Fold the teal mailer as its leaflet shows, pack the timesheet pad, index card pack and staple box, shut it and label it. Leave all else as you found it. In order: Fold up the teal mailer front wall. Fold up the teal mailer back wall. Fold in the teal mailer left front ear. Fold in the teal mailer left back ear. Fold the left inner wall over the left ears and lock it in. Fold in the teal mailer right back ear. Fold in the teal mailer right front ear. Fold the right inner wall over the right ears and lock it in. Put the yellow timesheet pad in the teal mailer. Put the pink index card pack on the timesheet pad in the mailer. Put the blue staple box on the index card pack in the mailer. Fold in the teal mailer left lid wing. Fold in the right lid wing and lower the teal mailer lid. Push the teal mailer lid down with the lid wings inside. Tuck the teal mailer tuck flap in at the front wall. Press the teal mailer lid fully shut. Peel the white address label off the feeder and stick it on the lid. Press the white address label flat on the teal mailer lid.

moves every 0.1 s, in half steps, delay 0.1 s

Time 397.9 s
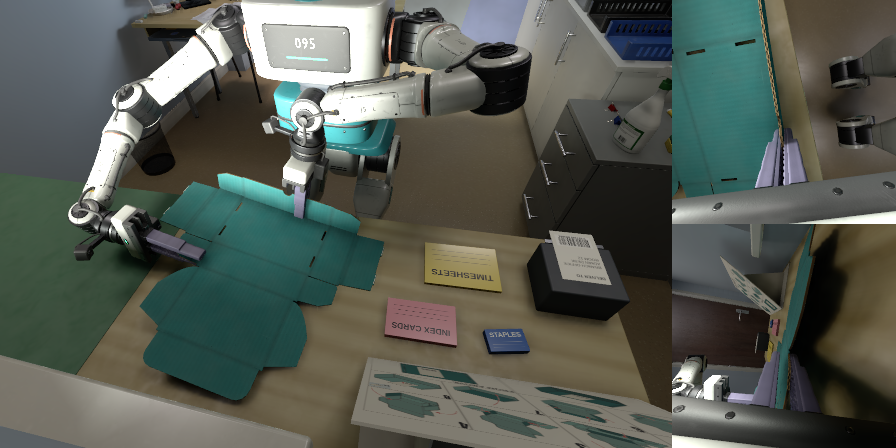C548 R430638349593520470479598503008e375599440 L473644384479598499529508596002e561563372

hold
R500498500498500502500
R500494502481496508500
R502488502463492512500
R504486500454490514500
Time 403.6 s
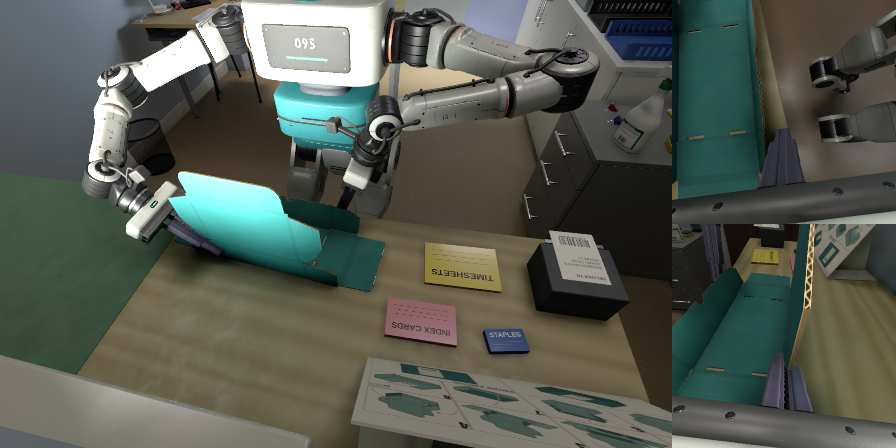C548 R432644360576561478469504405002e366590448 L498647386467594510530500595000e595573387

L497500429e483492488
L476500435
L455500451
L437500470
L430498495
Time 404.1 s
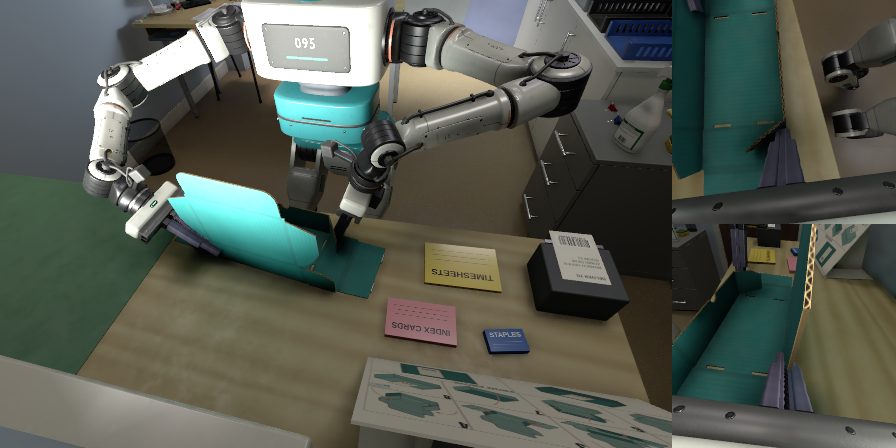C548 R432644360575561476467503406003e366590449 L493647371468594511530499595000e585572380

L434500522
L450500539e458492482
L469500545
L487500529
hold
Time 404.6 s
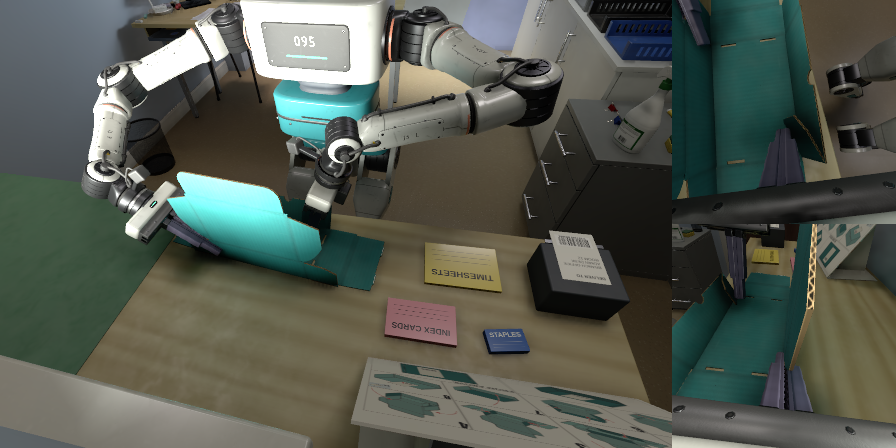C548 R432644360576561478469504405002e366590448 L479647378468594510530500596000e575571376

hold
hold
hold
hold
L500496498
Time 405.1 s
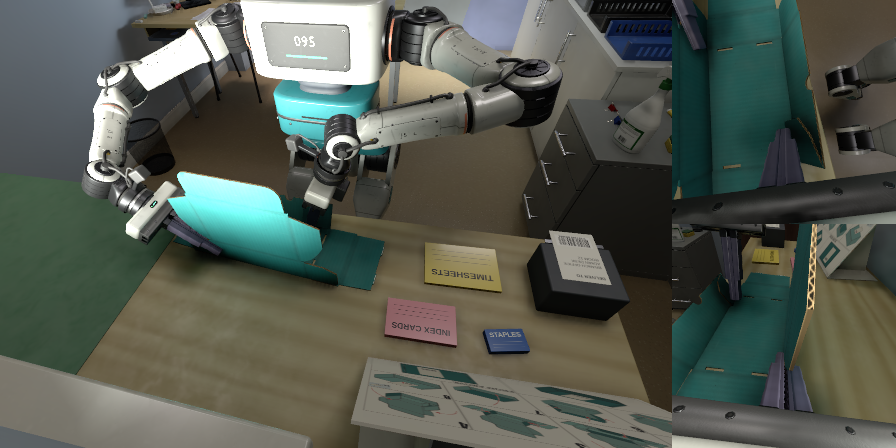C548 R432644360576561478469504405002e366590448 L479647378467594510530500596000e575571376

L500474480
L504450460
L517438451502496504500
L531436447501490508500
L545456434502478518500
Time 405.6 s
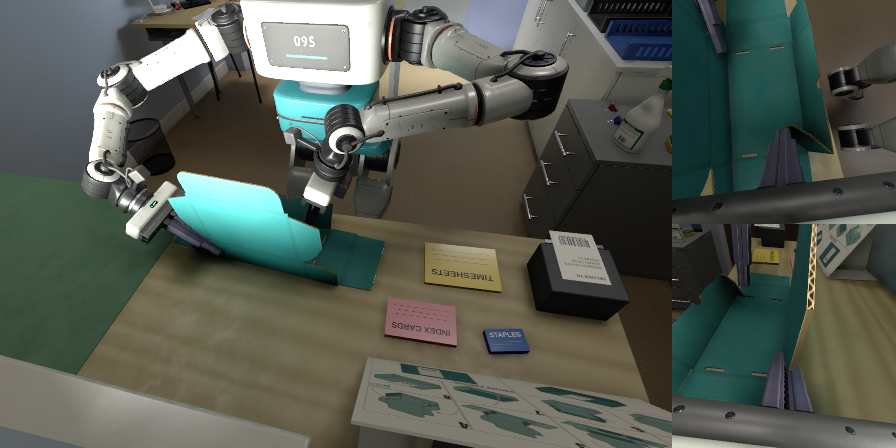C548 R432644360576561478469504405002e366590448 L482636370465593510527500596000e581568378

L550482423503468528500
L553496415505464533500
L547496412503466532500
L523504410502478520500e519514512
L495514409501488510500e472508477
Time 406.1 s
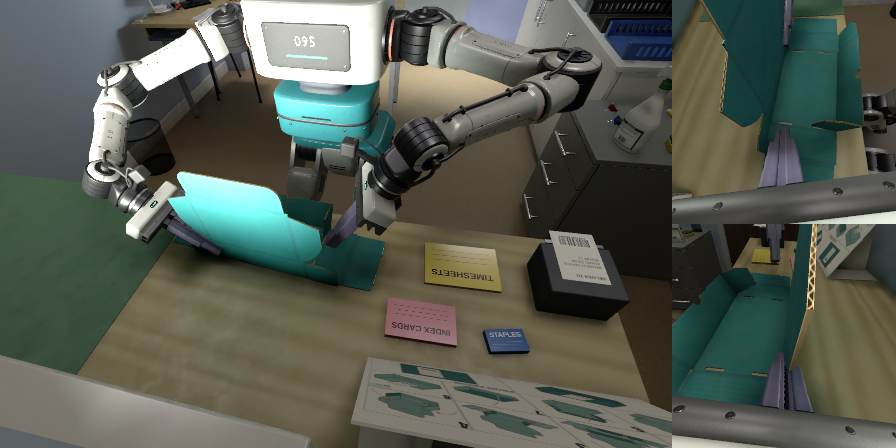C548 R432644360576561478469504405002e366590448 L495631347440580499498501600000e597574389

L473534431
L468554461
L465562485498498500500
L472562503498494498500
L495540530500486498500
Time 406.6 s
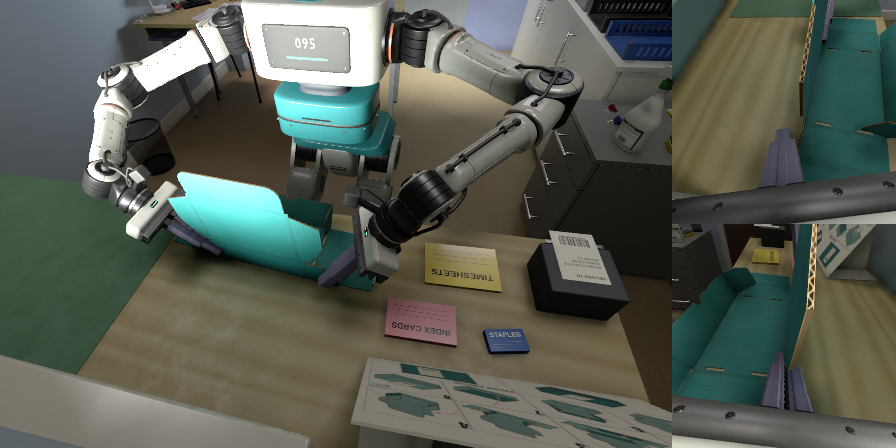C548 R432644360576561478469504405002e366590448 L487644334438579497494500600000e587580382

L515514552500476498500e538482524
L516502558500466496500
L504502561502458496500
Re500502502 L488502557502456496500e506506505
L473502554503456494500
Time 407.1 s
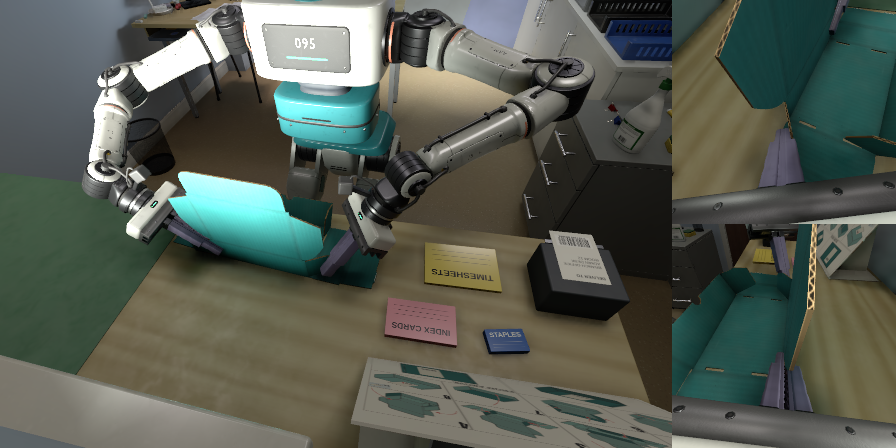C548 R432644361576561479470504405003e367590448 L489647348445581479465500594000e595576387

L454500540502466496500
L440498522502480500500
L436500502
L441500486
L470482497
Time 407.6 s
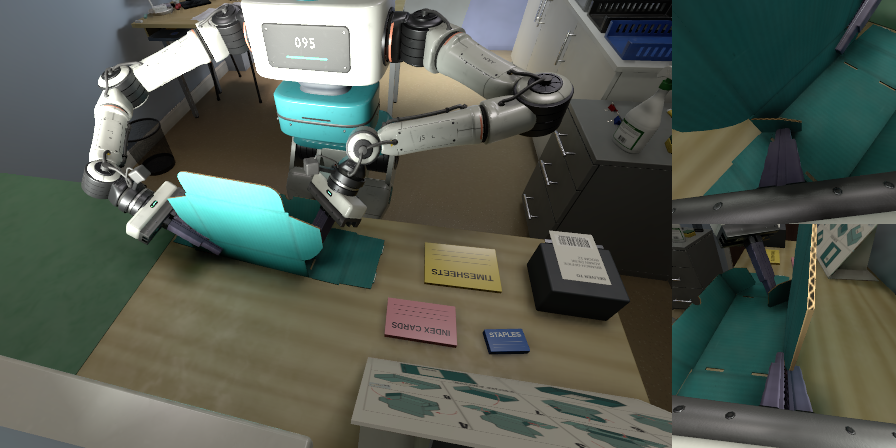C548 R432644360576561478469504405003e366590448 L475647355452582469446500584000e580579378

L504458520500500500510
L527438529502500500507
Re500502500 L538432526504500500533e540460520
L554446525512502499500
L571468529524504498540
